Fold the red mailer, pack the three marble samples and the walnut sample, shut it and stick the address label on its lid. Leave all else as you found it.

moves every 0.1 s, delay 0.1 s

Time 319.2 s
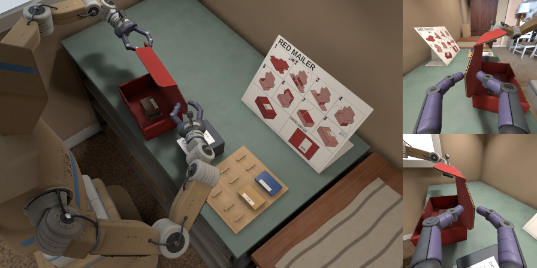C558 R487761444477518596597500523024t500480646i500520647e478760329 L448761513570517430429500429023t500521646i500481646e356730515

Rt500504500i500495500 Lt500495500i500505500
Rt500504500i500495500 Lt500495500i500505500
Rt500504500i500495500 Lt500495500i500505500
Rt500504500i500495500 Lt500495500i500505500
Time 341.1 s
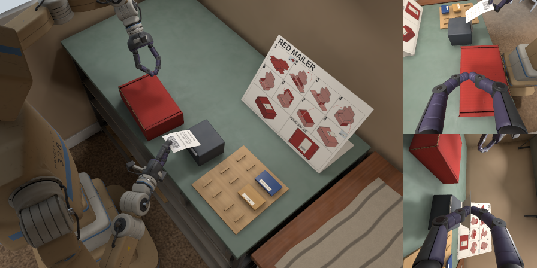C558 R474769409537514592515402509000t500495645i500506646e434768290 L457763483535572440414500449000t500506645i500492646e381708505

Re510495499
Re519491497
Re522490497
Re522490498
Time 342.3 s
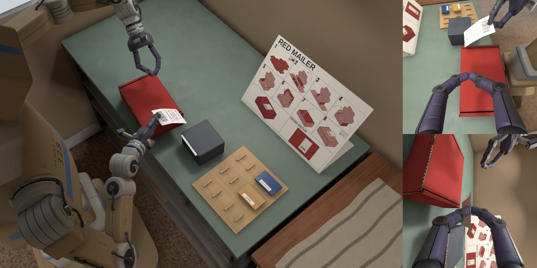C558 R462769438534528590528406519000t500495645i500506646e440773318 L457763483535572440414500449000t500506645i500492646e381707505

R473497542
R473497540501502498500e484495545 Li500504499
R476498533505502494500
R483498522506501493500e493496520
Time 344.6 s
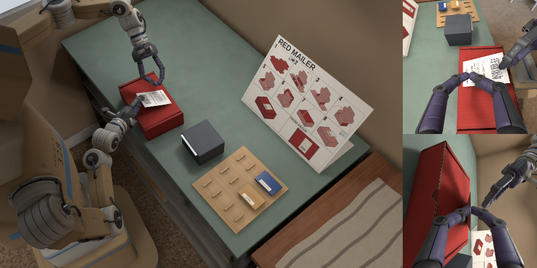C558 R446777460536530588532407519000t500495645i500506646e429772344 L461772476535572440414500449000t500506645i500492646e384713503

L502521494
L499515498
L499510499
L499506499
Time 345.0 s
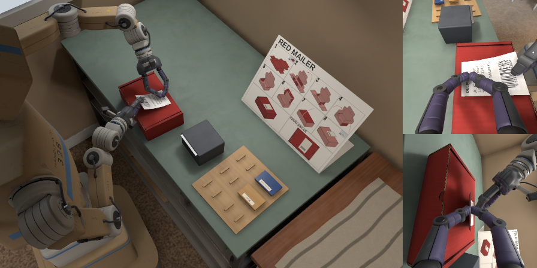C558 R445778460534536587538410522000t500495645i500506646e428772344 L463782472535572440414500449000t500506645i500492646e386718501

L498503498t500493497i500510495
R499498499 L495504496t500482491i500525486
L492504494t500473483i500538472
L489503493t500471480i500541468
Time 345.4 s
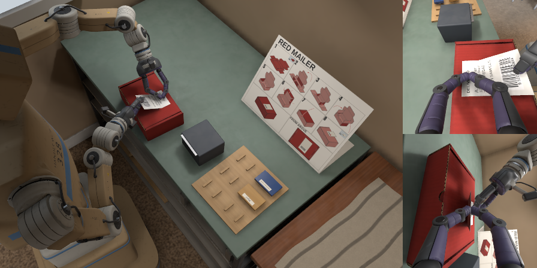C558 R445778460534536587538410522000t500495645i500506646e428772344 L463784472536571440414501449000t500504644i500493646e385719501

L487503492t500473481
L488503493t500473481
L489503493
L493505495i500542468
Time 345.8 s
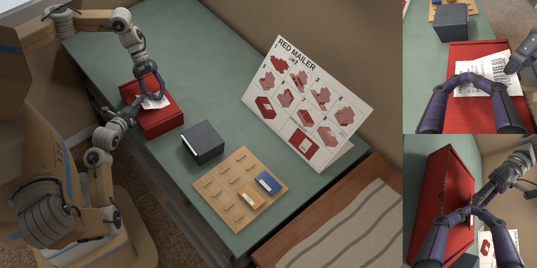C558 R445778460534536587538410522000t500495645i500506646e428772344 L459784470536571440414501449000t500502644i500493645e380722504

L496507497t500473482
hold
hold
Rt500507496i500489495
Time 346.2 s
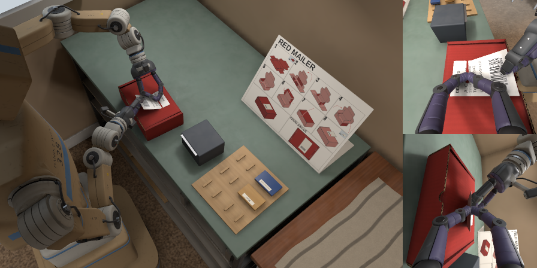C558 R445778460534536587538410522000t500495645i500506646e428772344 L458784470537571440414501449000t500501643i500492645e379722504

Rt500499500i500499500
Rt500498500i500502500
Rt500496500i500504500
Rt500489500i500511500
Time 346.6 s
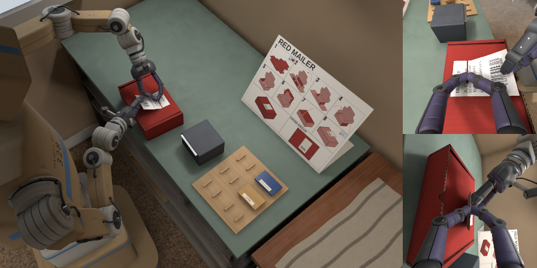C558 R445778460534536587538410522000t500493645i500507646e428772344 L458784470537571440414501449000t500502644i500492645e379722504

Rt500486500i500511500 L496507497
Rt500486500
Rt500490500
Ri500502501
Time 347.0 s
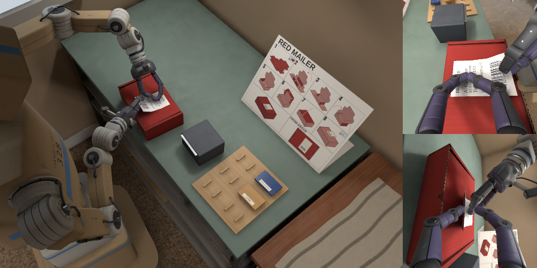C558 R445778460534536587538410522023t500478645i500518646e428772344 L458784470537571440414501449000t500502644i500493645e379722504

Rt500498501
Rt500500501
Rt500502501
Rt500503501
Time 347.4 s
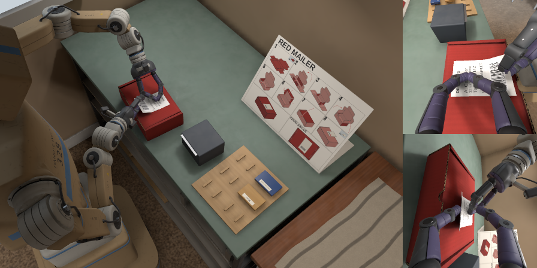C558 R445778460534536587538410522028t500475646i500519647e428772344 L458784470537571440414501449000t500502644i500493645e379722504

Rt500503500
Rt500503500
Rt500503500
hold
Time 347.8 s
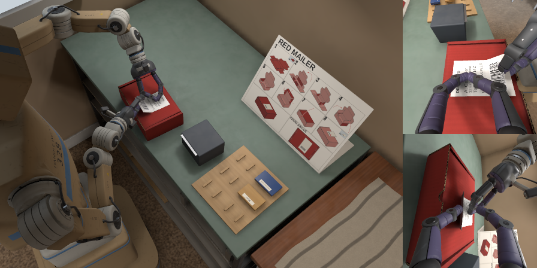C558 R445778460534536587538410522025t500478647i500519647e428772344 L458784470537571440414501449000t500502644i500493645e379722504

hold
Rt500502499
hold
hold
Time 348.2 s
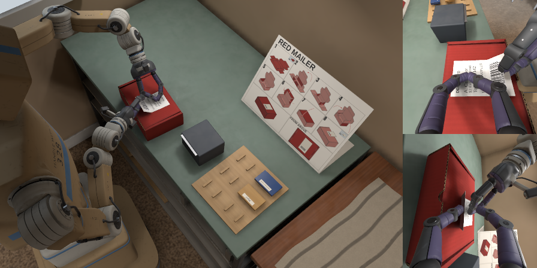C558 R445778460534536587538410522023t500480647i500519647e428772344 L458784470537571440414501449000t500502644i500493645e379722504

R497498497
R494498495
R491498494
R489498493t500504498
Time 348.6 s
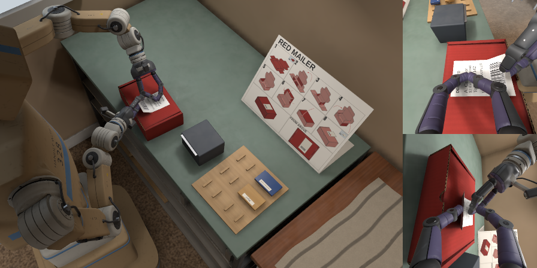C558 R445779459535536587538410522025t500478647i500519647e427773344 L458784470537571440414501449000t500502644i500493645e379722504

R487497492t500505498 L498507498
R485496491 Lt500473482i500540471
R483494490t500507497 Li500541470
R483493490e496502497 Lt500472481i500541469
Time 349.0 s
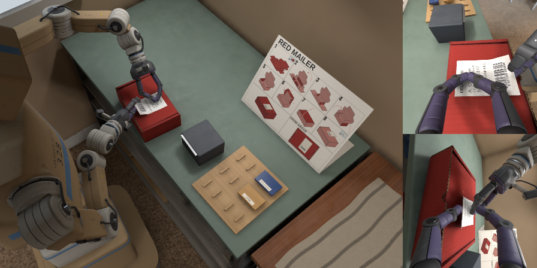C558 R441779457535535587537410522026t500477647i500519647e425773343 L457784469536571439414500450000t500503644i500493645e379722504

R487495492t500505498
R497499497t500498501
hold
hold
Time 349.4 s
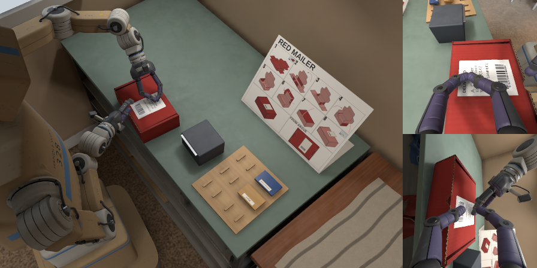C558 R436777454534535587538410522020t500483645i500519647e424774342 L457784469536571439414501449000t500502644i500493645e379722504

hold
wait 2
R501499500
hold
hold
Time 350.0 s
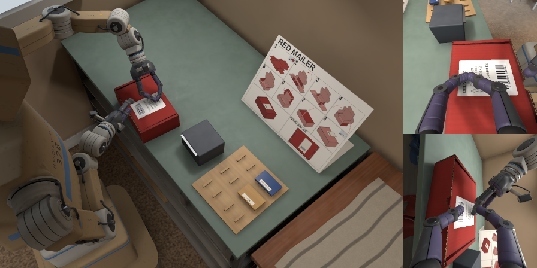C558 R436777455534536587538410522022t500481646i500519647e424774342 L457784469536571439414500450000t500503644i500493645e379722504

hold
R513496487500496505500 L500504498
R526494476500493509500 L501501497
R532498471500492510500
R529504471499492509500 L500501497
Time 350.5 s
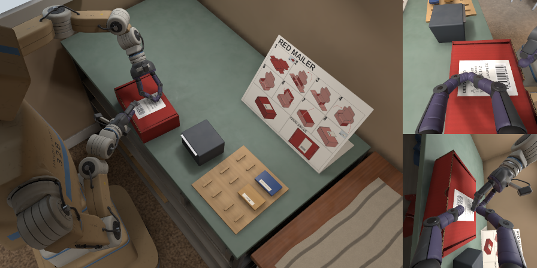C558 R442776450528538588543413524022t500481646i500519647e430775335 L458784469536571440414500449000t500502644i500493645e380722504

R517509479499495506500
R505511491
R500511498
R499509499 L497501497
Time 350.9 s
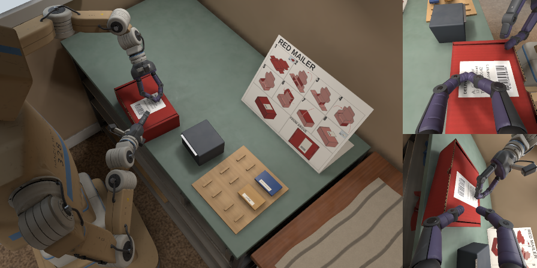C558 R450780442518541590549417528022t500481646i500519647e438774324 L458784469536572440414500449000t500502644i500493645e379722504

R499507499t500498501 L491501493i500542468
Rt500495502 L484502490
Rt500492502 L480502489
Rt500490503 L479502488e482503507
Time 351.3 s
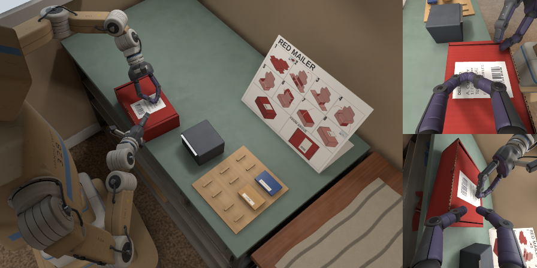C558 R450781442518541590549417528016t500487644i500519647e438774324 L455784466536572440414501449000t500502644i500493646e376724505

Rt500489503 L479502488
Rt500488503 L478502488
Rt500488503 L479502488
R500505499t500487503 L480502489t500478485i500536475
